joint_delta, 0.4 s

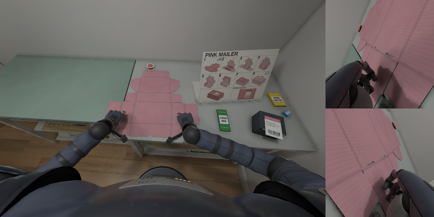R joints 22 33 -70 115 -11 -77 47, 425 -102 805, 19 -28 -94, 92 39 7, 31, tips 16 16 107, 16 79 107, 6 44 74, -10 40 66, -21 39 59. L joints -14 42 -21 121 0 -56 20, 414 282 807, 16 30 -94, -94 33 -6, 31, tips 16 -16 107, 16 -79 108, 6 -44 74, -10 -40 66, -21 -39 59. Torso joints 760. Base. Head 4 58. Camera 119 5 1457, 53 3 -85, 6 -100 0

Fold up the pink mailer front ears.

R486527521512520559529499t500499500i500501500m500500500r500500499l500500500 L495495499488496517503501t500501501i500501500m500500500r500500499l500500499 B500500500 E499499
